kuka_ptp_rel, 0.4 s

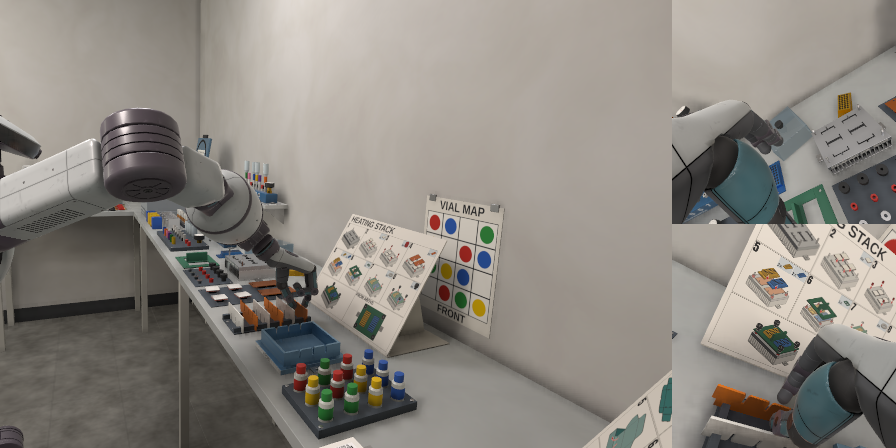R joints -17 135 42 109 59 -54 93, 834 -260 48, 13 -1 -99, 95 -27 13, 2, tips 22 42 153, 24 74 155, 8 54 93. L joints 125 62 -53 110 75 -97 41, 716 339 287, 0 0 -100, -100 0 0, 119, tips 22 14 152, 30 -130 154, 6 -130 154. Torso joints 284. Base. Camera 268 -1270 458, 55 82 -16, 84 -55 5

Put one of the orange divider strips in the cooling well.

R: PTP_REL {A1 -0.04, A2 -0.01, A3 0.00, A4 0.01, A5 -0.06, A6 0.01, A7 0.05}
R: GRIP(0.0)
R: SET_thumb({thumb_x 0.1, thumb_y 4.8, thumb_z 0.1})
R: SET_index({index_x 1.1, index_y -5.3, index_z -0.1})
